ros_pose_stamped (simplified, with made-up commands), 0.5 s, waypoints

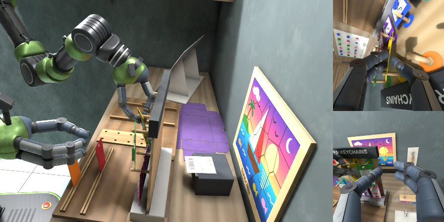R 481 -460 321, 100 -3 -8, -3 -100 0, 22, tips 0 -20 145, 12 19 147, -12 19 146. L 603 -286 267, 23 -45 -86, 97 20 15, 0, tips 0 8 145, 12 -7 147, -12 -7 147. Base. Camera 565 -845 614, 16 85 -50, 99 -13 9
right_pose: {position: {x: 0.4814, y: -0.4598, z: 0.3206}, orientation: {x: 0.735, y: -0.011, z: 0.678, w: 0.009}}
right_gripper: {position: 0.0220}
right_thumb: {thumb_x: 0.0000, thumb_y: -0.0202, thumb_z: 0.1454}
right_index: {index_x: 0.0115, index_y: 0.0188, index_z: 0.1465}
right_middle: {middle_x: -0.0115, middle_y: 0.0190, middle_z: 0.1464}
left_pose: {position: {x: 0.6030, y: -0.2862, z: 0.2665}, orientation: {x: 0.622, y: 0.737, z: -0.102, w: 0.245}}
left_gripper: {position: 0.0000}
left_thumb: {thumb_x: 0.0000, thumb_y: 0.0081, thumb_z: 0.1455}
left_index: {index_x: 0.0115, index_y: -0.0067, index_z: 0.1469}
left_middle: {middle_x: -0.0115, middle_y: -0.0072, middle_z: 0.1469}
base: {forward: 0.0000, left: 0.0000, turn_left: 0.000}

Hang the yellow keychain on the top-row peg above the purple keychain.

right_pose: {position: {x: 0.4813, y: -0.4598, z: 0.3207}, orientation: {x: 0.735, y: -0.011, z: 0.678, w: 0.008}}
right_gripper: {position: 0.0218}
right_thumb: {thumb_x: 0.0000, thumb_y: -0.0198, thumb_z: 0.1455}
right_index: {index_x: 0.0115, index_y: 0.0191, index_z: 0.1466}
right_middle: {middle_x: -0.0115, middle_y: 0.0192, middle_z: 0.1464}
left_pose: {position: {x: 0.5977, y: -0.2761, z: 0.2713}, orientation: {x: 0.622, y: 0.737, z: -0.102, w: 0.245}}
left_gripper: {position: 0.0149}
left_thumb: {thumb_x: 0.0000, thumb_y: 0.0167, thumb_z: 0.1456}
left_index: {index_x: 0.0115, index_y: -0.0161, index_z: 0.1470}
left_middle: {middle_x: -0.0115, middle_y: -0.0156, middle_z: 0.1469}
